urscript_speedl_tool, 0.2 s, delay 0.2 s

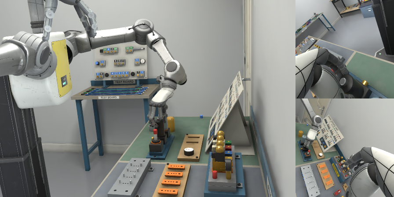R -216 13 856, 0 100 0, 93 0 36, 104, tips 9 -10 133, 25 112 135, 7 113 135, -11 113 131. L 15 416 1266, -1 100 2, 65 -1 76, 46, tips 14 -20 134, 26 -82 136, 7 -82 136, -11 -44 71. Base. Camera 535, -2 24 97, 100 8 0

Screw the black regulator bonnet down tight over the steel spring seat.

speedl(in_tool([0.000, 0.000, 0.000, 0.00, 0.00, 0.00]), a=5) # right
rq_move(0) # right
set_thumb([0.000, 0.000, 0.000]) # right
set_index([0.000, 0.000, 0.000]) # right
set_middle([0.000, 0.000, 0.000]) # right
set_ring([0.000, 0.000, 0.000]) # right
speedl(in_tool([-0.002, 0.000, 0.000, -0.02, 0.00, -2.03]), a=5) # left
rq_move(142) # left
set_thumb([0.000, 0.000, 0.000]) # left
set_index([0.000, 0.000, 0.000]) # left
set_middle([0.000, 0.000, 0.000]) # left
set_ring([0.000, 0.000, 0.000]) # left
set_base([0.000, 0.000, 0.00])
